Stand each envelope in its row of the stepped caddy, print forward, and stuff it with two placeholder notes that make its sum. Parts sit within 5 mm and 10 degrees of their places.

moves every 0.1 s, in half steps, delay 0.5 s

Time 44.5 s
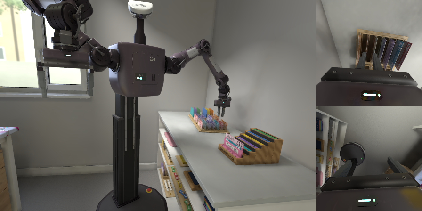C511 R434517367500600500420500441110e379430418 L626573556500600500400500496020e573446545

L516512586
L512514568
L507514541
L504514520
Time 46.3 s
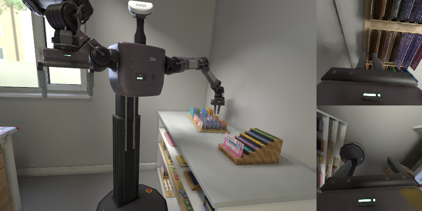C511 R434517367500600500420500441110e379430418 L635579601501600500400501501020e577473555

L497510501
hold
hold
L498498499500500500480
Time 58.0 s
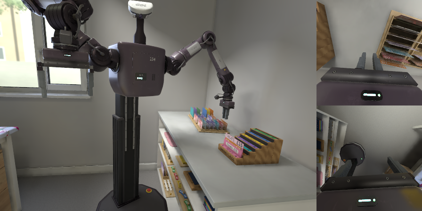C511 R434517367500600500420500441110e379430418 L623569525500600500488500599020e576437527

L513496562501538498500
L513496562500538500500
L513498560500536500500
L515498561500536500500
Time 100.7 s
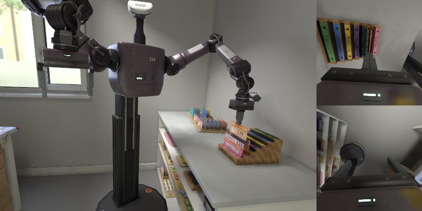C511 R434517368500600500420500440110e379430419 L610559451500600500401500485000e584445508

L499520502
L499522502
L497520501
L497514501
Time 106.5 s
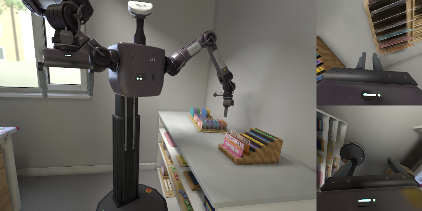C511 R434517368500600500420500440110e379431418 L625567531500600499543501590020e576436524

L505498549500538500500e513514495
L505498549500538500500
L505498549501538498500
L506498547501538498500
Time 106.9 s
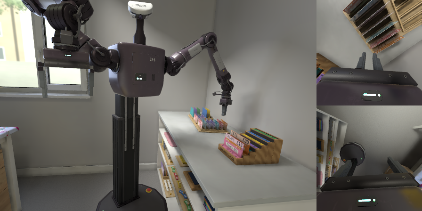C511 R434517368500600500420500440110e379431418 L627568543500600499570501572020e578439524

L506498547500536500500
L505500545500536500500
L503500539500538500500
L503498535500538500500
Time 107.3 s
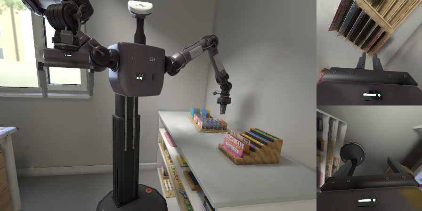C511 R434517368500600500420500440110e379430418 L629568552500600499586501551020e580442524

L504498533501538498500
L503500530501538498500
L501500529500536500500
L502500528500536500500
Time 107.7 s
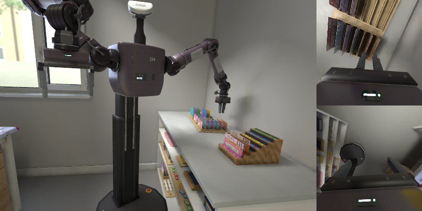C511 R434517368500600500420500440110e379430418 L630568562500600499597500525020e582446526

L501500525500538500500
L500500522500536500500
L503500526500528500500
L502502532500518500500
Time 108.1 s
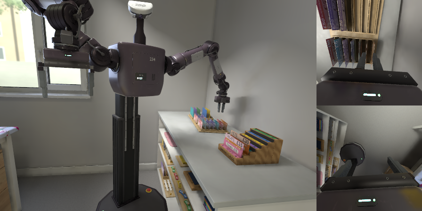C511 R434517368500600500420500440110e379430418 L631568569500600500600500496020e584450528

L505506545
L506512552
L503516539
L501514521
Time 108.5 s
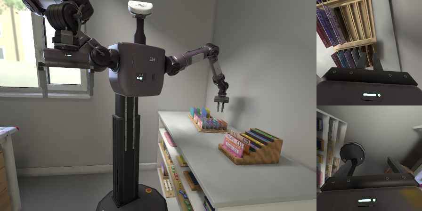C511 R434517368500600500420500440110e379430418 L632568575500600500595500469020e585454530

L501506507501500498500
L497500501
hold
hold
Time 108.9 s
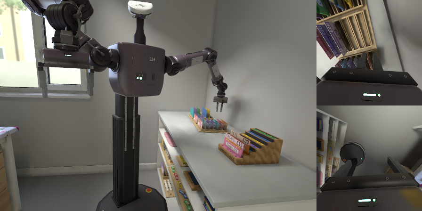C511 R434517368500600500420500440110e379430418 L634571585499600500593501464020e585462538

hold
hold
hold
hold
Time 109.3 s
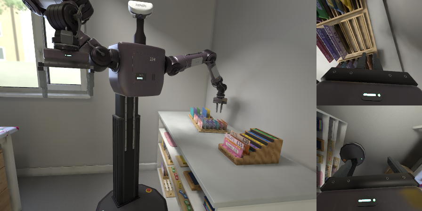C511 R434517368500600500420500440110e379430418 L634572586500600500593500464020e585463538

hold
B500500504
B501499516
B502499533
B503498548
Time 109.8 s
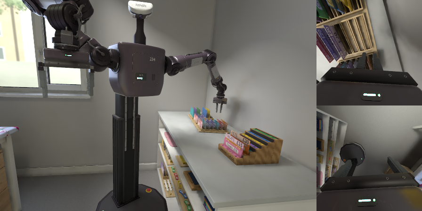C511 R434517368500600500420500440110e379430418 L634573586500600500593500464020e585463538

L497500501 B504498558
B505498564
B504498565
B504498561
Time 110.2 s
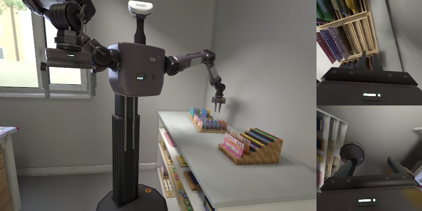C511 R438517367500600500422500438110e380430416 L631572591500600500594500467020e584463541

B503498552
B502498539
B501499523
hold
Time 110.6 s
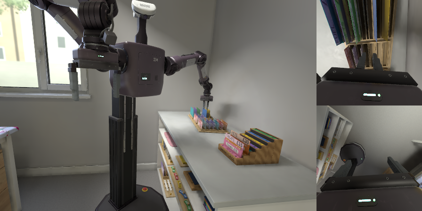C511 R461517362500600500434500424110e394430402 L610573618500600500599500484020e574463558

hold
hold
hold
L494506499
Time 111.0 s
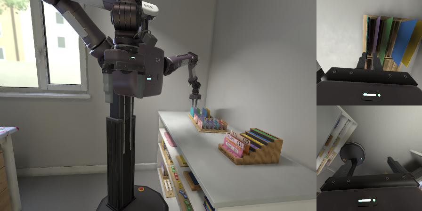C511 R479517362500600500446500416110e409430390 L589573636500600500600500499020e561463574

L490516497
L492528498
L495532497
L496528500
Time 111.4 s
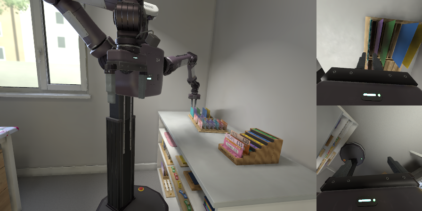C511 R480517362500600500446500416110e411430389 L589573637500600500600500499020e560463575

L497516501
L498506499
hold
hold
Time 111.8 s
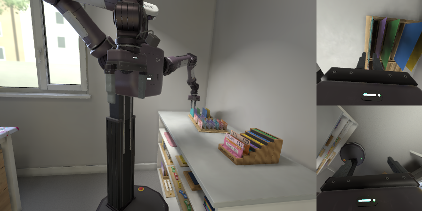C511 R480517362500600500446500416110e411430389 L588578636500600500600500499020e560466576

L496498498500500500480
hold
L497498501
hold
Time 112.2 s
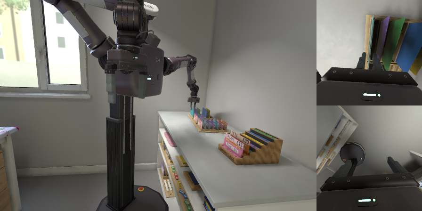C511 R480517362500600500446500416110e411430389 L588581636500600500600500499020e560467577

hold
hold
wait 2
L498484499
L496468498
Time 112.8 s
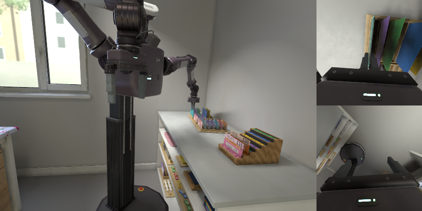C511 R480517362500600500446500416110e411430389 L588581637500600500600500499001e559467577

L497442496
L497418492
L501406480
L502408468
L504424460
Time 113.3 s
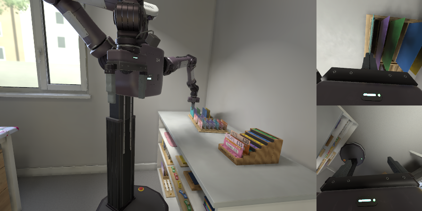C511 R480517362500600500446500416110e411430389 L588580637500600500600500499000e560467576

L504446460
L503466466500490500500
L502478472500478500500
L501484474498468499500
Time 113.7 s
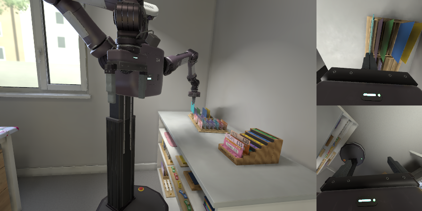C511 R480517362500600500446500416110e411430389 L588564635500600500600500499000e561456571

L502484472498464499500
L502486468500464500500
L504486464500464500500
L505488462500464500500
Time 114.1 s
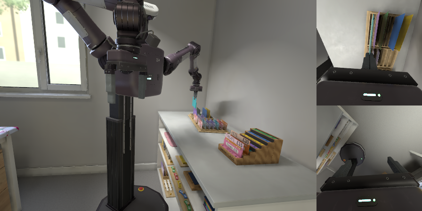C511 R480517362500600500446500416110e411430389 L589551626500600500600500502000e562445562

L504490460500464500500
L503494457500462500500
L506496452500462500500
L505496447500464500500
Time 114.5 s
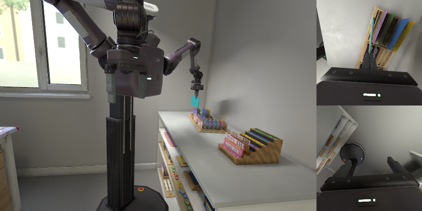C511 R480517362500600500446500416110e411430389 L590549620500600500596500528000e560440558

L506496445500464500500
L506498445498464499500
L506498445498464499500e468472502
L506498445500462500500e449470522
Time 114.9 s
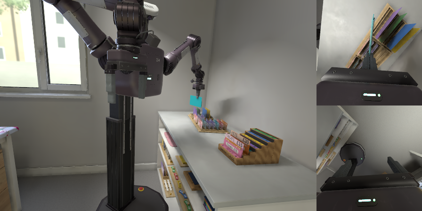C511 R480517362500600500446500416110e411430389 L592547610500600500582500557000e558433552

L506496445500462500500e452478526
L506496445500464500500e464486520
L507498444500464500500e474490516
L507500444500464500500e476496522
